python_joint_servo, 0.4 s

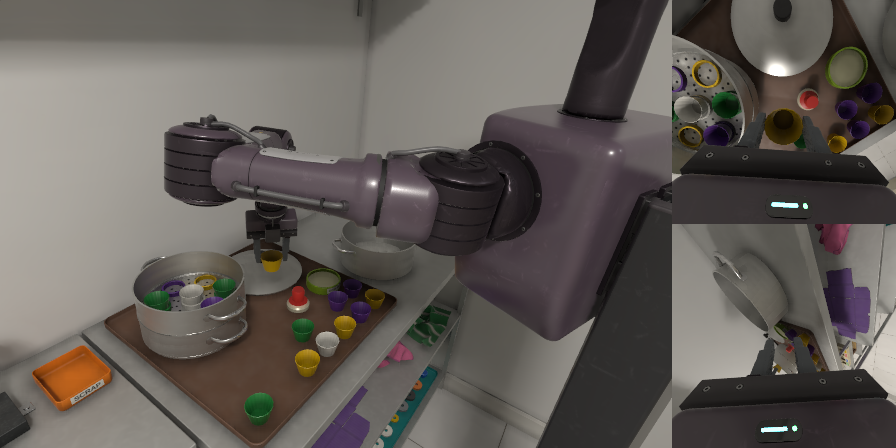R joints -48 33 35 124 -54 6 153, 359 -280 151, 62 58 -53, -71 12 -70, 28. L joints 95 50 -104 96 -70 -2 -65, 536 238 180, 16 -6 -99, -35 -94 0, 51. Torso joints 851. Base. Camera -195 572 676, 73 -51 -45, -55 -83 6
right.servo_j([-0.844, 0.583, 0.611, 2.169, -0.948, 0.107, 2.679])
right.gripper.move(0.028)
left.servo_j([1.650, 0.871, -1.816, 1.667, -1.223, -0.038, -1.137])
left.gripper.move(0.051)
torso.move(0.851)
base.move(0.000, 0.000, 0.000)

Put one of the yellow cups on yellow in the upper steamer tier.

right.servo_j([-0.846, 0.584, 0.621, 2.178, -0.953, 0.107, 2.689])
left.servo_j([1.805, 0.806, -1.917, 1.316, -1.272, 0.162, -1.339])
left.gripper.move(0.047)
torso.move(0.847)
